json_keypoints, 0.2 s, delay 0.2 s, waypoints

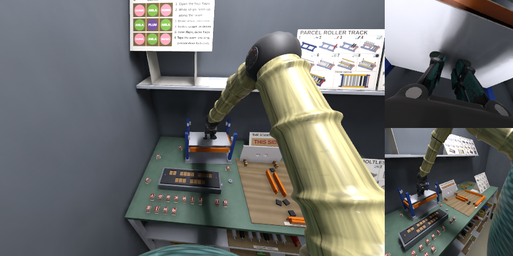R 908 -40 185, 43 4 -90, -9 100 0, 24. Base. Camera 138 9 805, 81 8 -58, 10 -100 0
{"arm": {"points": [856.6, -44.9, 292.8, 910.1, -62.2, 184.6, 906.4, -18.8, 184.6]}, "base": [0.0, 0.0, 0.000]}

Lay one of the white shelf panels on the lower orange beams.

{"arm": {"points": [857.6, -44.8, 278.3, 911.6, -55.2, 170.6, 908.9, -25.4, 170.6]}, "base": [0.1, 0.0, 0.001]}
